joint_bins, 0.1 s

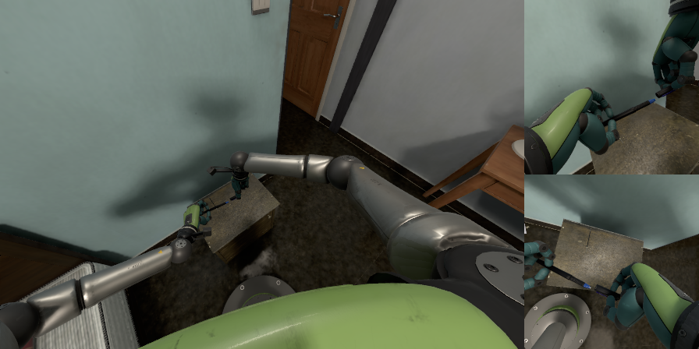R joints 57 17 -84 74 59 -71 61, 505 -11 266, -53 9 -85, 85 2 -53, 2, tips 18 34 106, 19 57 107, 6 45 62, -10 43 56, -22 42 51. L joints 33 44 -89 97 -43 -45 139, 491 124 237, 40 -43 -81, -91 -17 -37, 0, tips 18 -37 106, 19 -57 108, 6 -45 62, -10 -43 56, -22 -42 51. Camera 121 -18 949, 57 -15 -81, -25 -97 0

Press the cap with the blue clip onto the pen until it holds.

126 131 128 134 124 128 137 0 128 128 128 128 128 128 128 128 128 128 128 128 128 128 128 128 128 128 128 128 128 128 1 128 128 128 128 128 128 128 128 128 128 128 128 128 128 128
